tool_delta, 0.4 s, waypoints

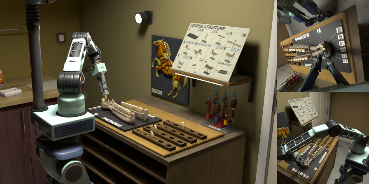R -205 634 2221, 31 87 -39, -54 50 68, 12. Base. Camera 767, 0 27 96, 100 -1 0

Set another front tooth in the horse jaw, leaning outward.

R500504508499500500488 B500500500
